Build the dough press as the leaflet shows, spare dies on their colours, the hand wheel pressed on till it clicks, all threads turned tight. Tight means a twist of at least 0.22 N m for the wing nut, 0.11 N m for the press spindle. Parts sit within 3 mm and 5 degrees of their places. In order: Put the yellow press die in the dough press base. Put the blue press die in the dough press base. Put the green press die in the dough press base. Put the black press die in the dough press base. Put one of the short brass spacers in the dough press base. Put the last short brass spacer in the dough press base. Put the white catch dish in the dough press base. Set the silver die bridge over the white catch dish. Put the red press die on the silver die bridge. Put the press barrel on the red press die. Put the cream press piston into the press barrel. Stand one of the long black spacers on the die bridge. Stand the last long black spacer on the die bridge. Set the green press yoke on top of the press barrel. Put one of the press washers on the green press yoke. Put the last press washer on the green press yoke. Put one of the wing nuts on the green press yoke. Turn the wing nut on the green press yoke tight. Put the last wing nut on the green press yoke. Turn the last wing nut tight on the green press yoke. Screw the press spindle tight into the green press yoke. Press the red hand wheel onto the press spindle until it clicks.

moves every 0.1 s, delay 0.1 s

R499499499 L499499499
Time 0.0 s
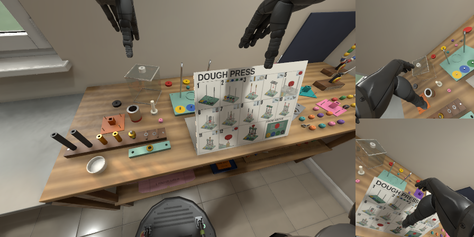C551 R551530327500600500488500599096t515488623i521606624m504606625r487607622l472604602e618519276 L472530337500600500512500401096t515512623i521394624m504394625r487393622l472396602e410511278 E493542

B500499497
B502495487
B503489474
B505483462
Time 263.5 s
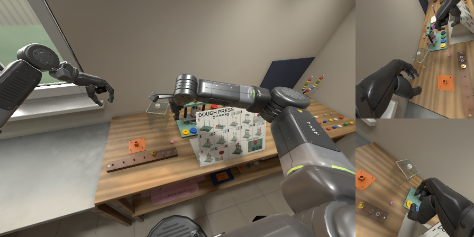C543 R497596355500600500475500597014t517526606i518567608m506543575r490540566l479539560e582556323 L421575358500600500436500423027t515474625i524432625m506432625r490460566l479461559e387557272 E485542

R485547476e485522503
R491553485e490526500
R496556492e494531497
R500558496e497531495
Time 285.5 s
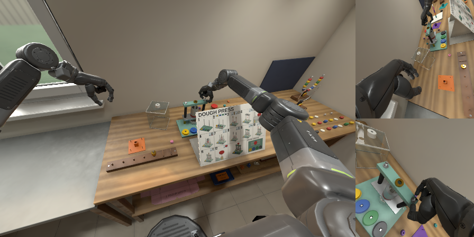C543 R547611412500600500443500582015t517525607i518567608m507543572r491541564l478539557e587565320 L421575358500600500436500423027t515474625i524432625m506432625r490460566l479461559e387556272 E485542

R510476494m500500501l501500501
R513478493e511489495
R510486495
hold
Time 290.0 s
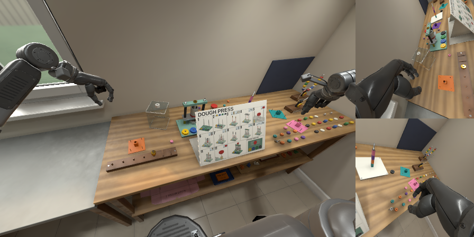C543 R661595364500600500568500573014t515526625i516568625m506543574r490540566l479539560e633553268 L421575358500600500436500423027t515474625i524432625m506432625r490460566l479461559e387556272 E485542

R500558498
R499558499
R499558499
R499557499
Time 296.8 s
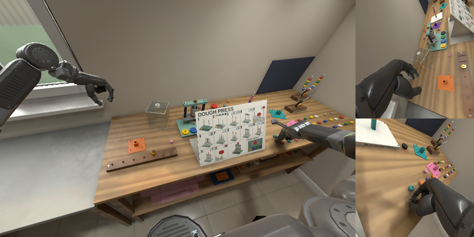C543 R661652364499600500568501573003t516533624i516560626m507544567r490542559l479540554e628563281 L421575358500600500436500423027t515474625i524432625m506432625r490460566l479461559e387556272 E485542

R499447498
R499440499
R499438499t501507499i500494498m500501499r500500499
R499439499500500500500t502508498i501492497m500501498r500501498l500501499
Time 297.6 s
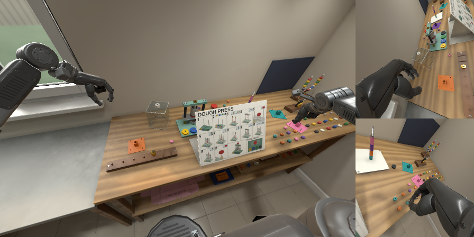C543 R661607364500600500568500573003t516534624i516559625m507545564r490543557l478541552e634554267 L421575358500600500436500423027t515474625i524432625m506432625r490460566l479461559e387556272 E485542

R484443504500496500500l500501499
R470451507500492500500r500500499
R458462511500489500500
R448476513500487500500
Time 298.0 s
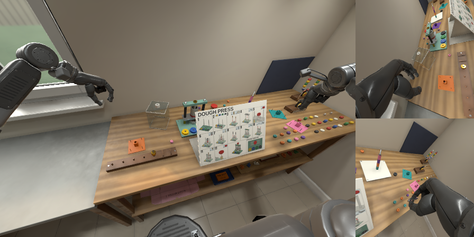C543 R653586366500600500563500578002t516535624i516559625m507545563r490543556l478542551e633553269 L421575358500600500436500423027t515474625i524432625m506432625r490460566l479461559e387556272 E485542

R444488514500485500500t500510497i501490497
R442495515500484500500t500506498i501494498
R442498515500484500500t500504499i501495499m500500501r500500501l501499501
R441499514500485500500l501499502e493499519
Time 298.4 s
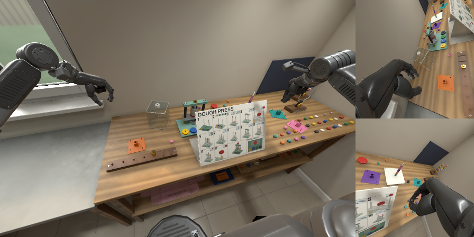C543 R631581372500600500545500589003t516534624i516560625m507545563r490543556l478542551e632553274 L421575358500600500436500423027t515474625i524432625m506432625r490460566l479461559e387556272 E485542

R441499514500485500500m500499502r500499502e492497519 Le499499500
R441499514500485500500
R442498514500484501500
R442498514500484501500
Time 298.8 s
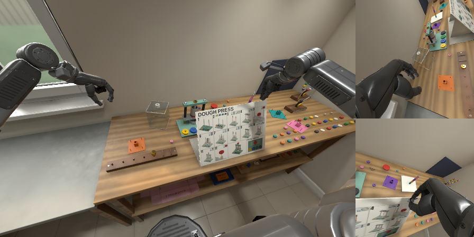C543 R607581378501600500525500597003t516534624i516560626m507544565r490542558l479541553e628552282 L421575358500600500436500423027t515474625i524432625m506432625r490460566l479461559e387556272 E485542

R441499515500484500500
R441498515500485500500
R442498514500485500500
R442498514501484500500
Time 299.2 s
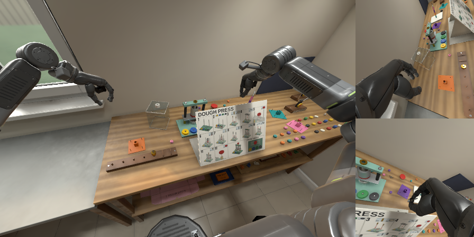C543 R584581385500600500504500600003t516534624i516560626m507544565r490542558l479541553e622552292 L421575358500600500436500423027t515474625i524432625m506432625r490460566l479461559e387556272 E485542

R441499514501484500500
R442499514500485501500e473496529
R441498514500485501500
R442498514501485500500
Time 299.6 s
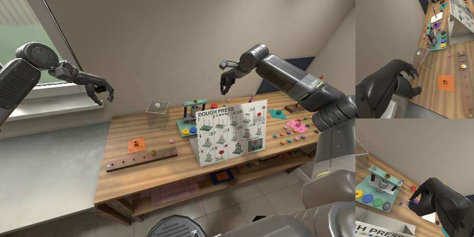C543 R561581391500600499482501598003t516534624i516560626m507544565r490542558l479541553e612552304 L421575358500600500436500423027t515474625i524432625m506432625r490460566l479461559e387556272 E485542

R441498514501484500500
R442499514500484500500
R442499514500485500500
R443505514501485500500
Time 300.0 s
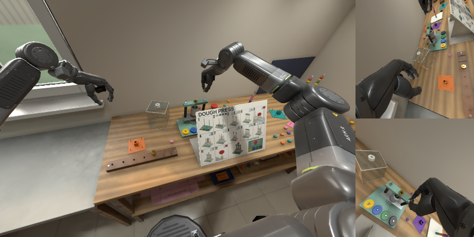C543 R538581397500600500460501592003t516534624i516560626m507544565r490542558l479541553e598551315 L421575358500600500436500423027t515474625i524432625m506432625r490460566l479461559e387556272 E485542

R446514513501486500500t500506499i501494498m500500501e457505519
R458529510501489500500t500507498i501493497m500501500e467511513
R470538507501492501500t500509498i501491497m500501499r500501499l500500499e477516508
R486540502t500510497i501490497m500501498r500501498e489519504
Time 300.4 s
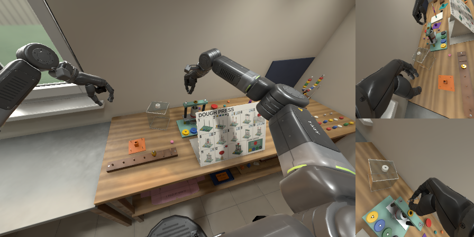C543 R518590402501600500445500583003t516534624i516559625m507544565r490542558l479541553e582554323 L422575358500600500436500423027t515474625i524432625m506432625r490460566l479461559e387556271 E485542

R495529500500498501500t501511497i502489497e495515501
R500515499t500507498i501493498e498509500
Rt500505499i500495499e498502501
Rm500499501r500500501l500500501
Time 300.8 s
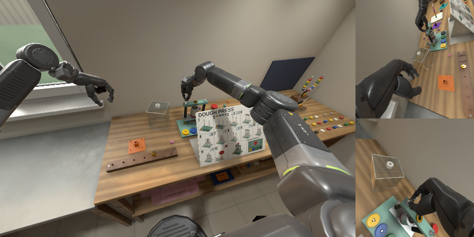C543 R515600403500600500442500582003t516534624i516559626m507545564r490543557l478541552e579560323 L422575358500600500436500423027t515474625i524432625m506432625r490460566l479461559e387556271 E485542

Ri501495498m500499502
Rr500499502
R501499499
hold
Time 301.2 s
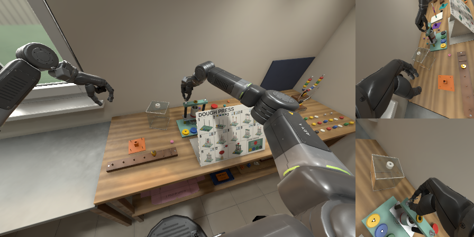C543 R515600403500600500442500582003t516534624i516560625m507544565r490542558l478541553e579559323 L422575358500600500436500423027t515474625i524432625m506432625r490460566l479461559e387556271 E485542

R502500498
hold
hold
hold
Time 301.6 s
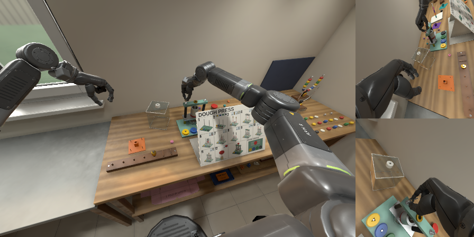C543 R516600403500600500442500582003t516534624i516560625m507544566r490542559l478541553e580559323 L422575358500600500436500423027t515474625i524432625m506432625r490460566l479461559e387556271 E485542

R501499499
R501499499500500499500
R502500500
R501500499
R501502499
R500503499
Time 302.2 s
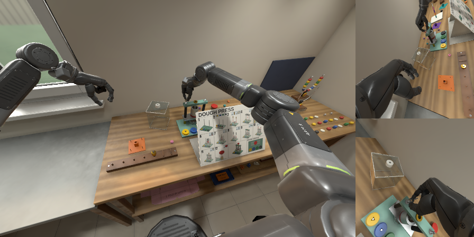C543 R516601403501600500442500582003t516534624i516560625m507544566r490542559l478541553e579559323 L422575358500600500436500423027t515474625i524432625m506432625r490460566l479461559e387556271 E485542

R500504499
R500504498
R500504498
R501504499
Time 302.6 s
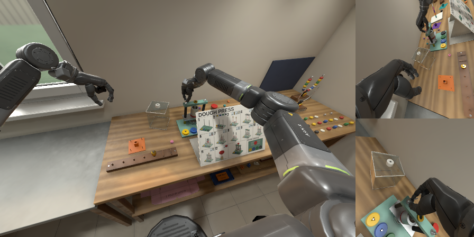C543 R516603403501600500442500582003t515534624i516560625m507544566r490542559l478541553e579560323 L422575358500600500436500423027t515474625i524432625m506432625r490460566l479461559e387556271 E485542

R500503499
R500503499
R500503498
hold
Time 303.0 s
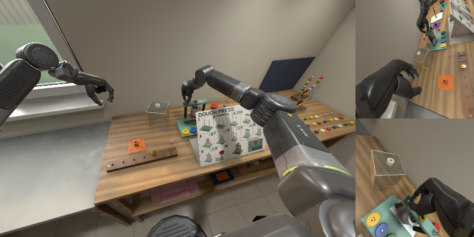C543 R516605403501600500442501582003t515534624i516559625m507544566r490542559l478541553e579561323 L422575358500600500436500423027t515474625i524432625m506432625r490460566l479461559e387556271 E485542

hold
R500500499t501505498i500496499
R500501499t500502499i500498499
Rt500499500i500501500
hold
Rt500498500i500502500
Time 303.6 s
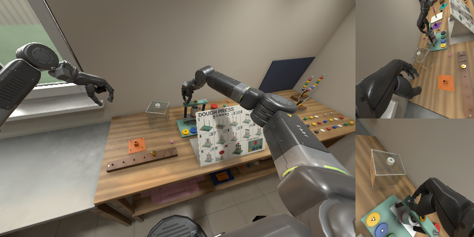C543 R516605403501600500442500582004t515533624i516560625m507544566r490542559l478541553e579562323 L422575358500600500436500423027t515474625i524432625m506432625r490460566l479461559e387556272 E485542

Rt500497500i500502500
Rt500495500i499505500
R500496499t500494500i499506500m500499503r500500502l500500502
R500487499m500499505r500500504l501497503
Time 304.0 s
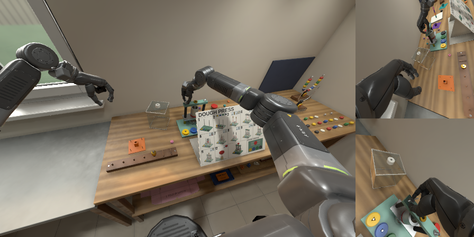C543 R516605403501600500442501582009t515530624i516563625m507544566r490542559l478541553e579562323 L422575358500600500436500423027t515474625i524432625m506432625r490460566l479461559e387556271 E485542

R500479499501500501500m499500504l501498503
R497481502505500504500m499501504r499500503l500500502
R495490505509500507500m500501503l500500502
R495496505510500507500m500500502r500500502
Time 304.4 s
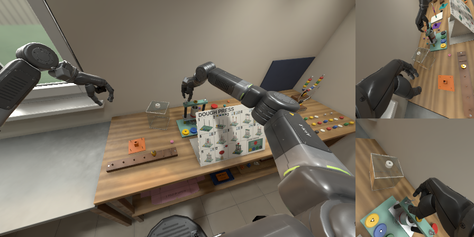C543 R516600404499600502443497582015t515526624i515568625m506543571r490542563l479539556e580560323 L422575358500600500436500423027t515474625i524432625m506432625r490460566l479461559e387556271 E485542

R497498504509500506500m500500502l501499502
R498499502
Rm500500502r500499501l500500502
Rm500500501
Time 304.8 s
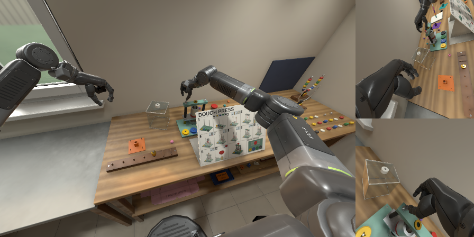C543 R513599406491599514443483581015t515526624i515568625m506543573r490542565l479539558e583563322 L421575358500600500436500423027t515474625i524432625m506432625r490460566l479461559e387556271 E485542

Rr500499501
R500498499
Rt504501500i500504501m500500501
Rt527513498i499521500m499500514r500499507l501500501
Rt547533486i501547492m497529546r498507532l500500514
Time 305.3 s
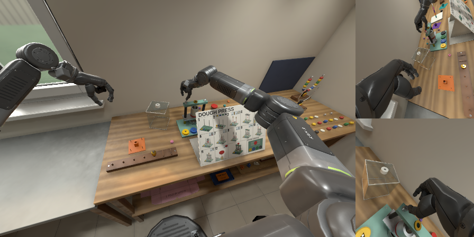C543 R513599407491599514443483581016t516526624i515569625m506543574r490540566l478539560e583563322 L422575358500600500436500423027t515474625i524432625m506432625r490460566l479461559e387556271 E485542

Rt546551469i506562477m495582544r494547553l492523540
Rt520558457i509547476m498601513r490591532l482565536
Rt493549462i509524483m501574484r493589501l481576511
Rt486528478i507509492m502530483r500556478l488554488
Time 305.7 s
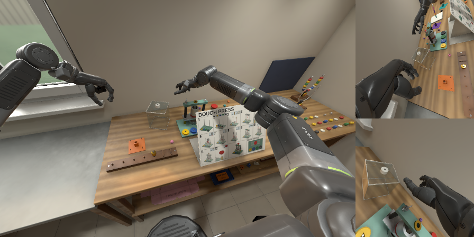C543 R513599407491599514443483581035t570576596i520632607m502618625r483587621l471563602e583563322 L422575358500600500436500423027t515474625i524432625m506432625r490460566l479461559e387556271 E485542

Rt493509494i502500501m501506495l497520489
Rt497493506i495478518m500478513r502498502l499503498
Rt494478513i491445528m500430514r503452520l502484509
Rt484465512i493422520m502405480r506410500l511442508
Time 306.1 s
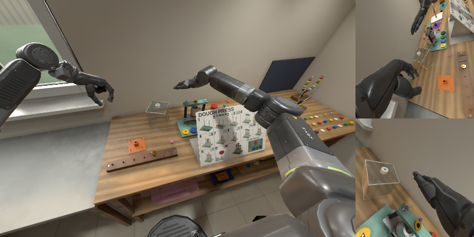C543 R513599407491599514443483581016t557599580i522627613m504632618r483636606l459615592e583563322 L422575358500600500436500423027t515474625i524432625m506432625r490460566l479461559e387556271 E485542

Rt472457502i498433505m502427454r507414460l517427478
Rt472463494i500462497m503469456r504452451l513447460
Rt482477495i500485497l509481467
Rt492491496i500496499m500499494
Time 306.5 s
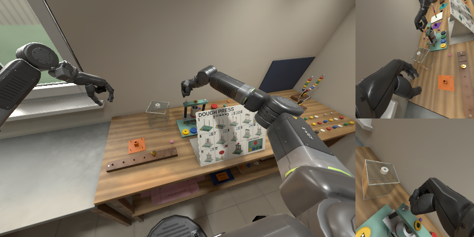C543 R513599407491599514443483581000t528551584i517552626m506544578r490540574l476539569e583563322 L422575358500600500436500423027t515474625i524432625m506432625r490460566l479461559e387556271 E485542

Rt496497498i501496499m500500498r500500494l501500494
R500501498
R500504498t498498499m500500499
R500506499501500501500t499499499
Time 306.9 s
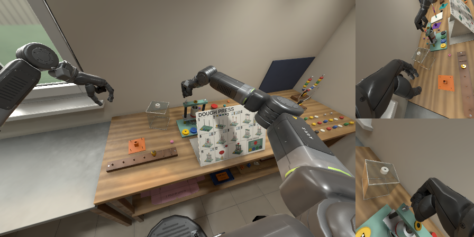C543 R513599406491599514443483581000t522545581i517549625m506544575r490540567l478539560e583563322 L422575358500600500436500423027t515474625i524432625m506432625r490460566l479461559e387556271 E485542

R500507499
R500508499
R500508498
R504505499
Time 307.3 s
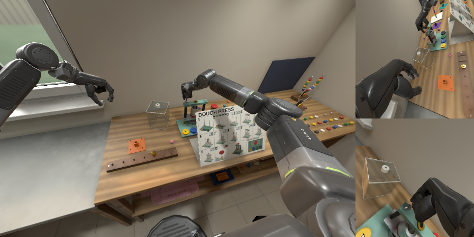C543 R513603407490598515443482580000t521544580i517548625m506544574r490540567l478539560e584565321 L422575358500600500436500423027t515474625i524432625m506432625r490460566l479461559e387556271 E485542

R511502499
R516500497
R516499494
R514499491e514497494
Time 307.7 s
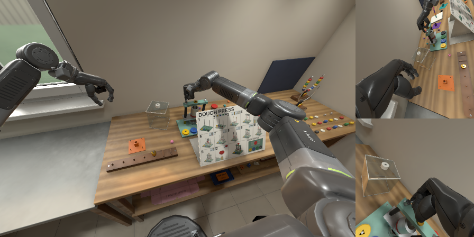C543 R517604406490598515443482580000t521544580i517550625m506544574r490540567l478539560e586566320 L422575358500600500436500423027t515474625i524432625m506432625r490460566l479461559e387556271 E485542

R511500487i500497499
R505495488
R500488495i500495498
R493483500i501495498
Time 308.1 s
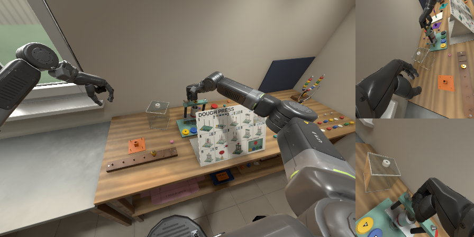C543 R521603402490598515444482581000t521544580i517551625m506544574r490540567l478539560e592565318 L422575358500600500436500423027t515474625i524432625m506432625r490460566l479461559e387556271 E485542

R486485500i501495498
R481492496
R480499491i500501501
R484507491i499503501
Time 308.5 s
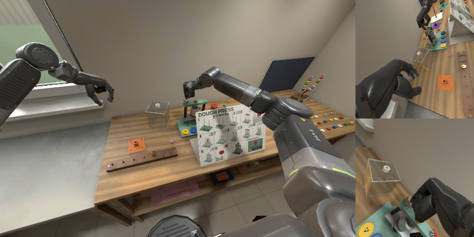C543 R515599402490598515443482580000t521544580i518545623m506544574r490540567l478539560e589563319 L421575358500600500436500423027t515474625i524432625m506432625r490460566l479461559e387556272 E485542

R492514497
R499515504
R503508510i500499500
R508502512i500501501
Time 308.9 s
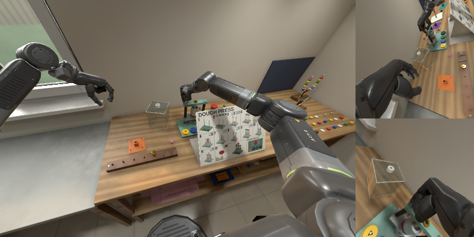C543 R512604402490598515443482580000t521544580i518546624m506544574r490540567l478539560e587565320 L422575358500600500436500423027t515474625i524432625m506432625r490460566l479461559e387556272 E485542

R513500512i500501500
R517500507i499504501
R520500501i499503501
R519500493i499503501
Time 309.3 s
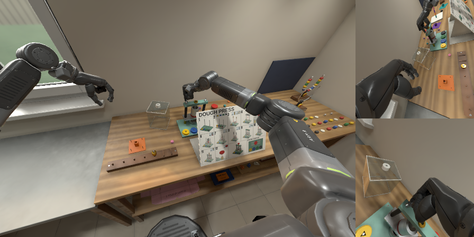C543 R516604406490598515443482580000t521544580i517547624m506544574r490540567l478539560e586565321 L422575358500600500436500423027t515474625i524432625m506432625r490460566l479461559e388556272 E485542

R515499486i500502501e517497493
R508495487i500499500
R501487494
R493483500
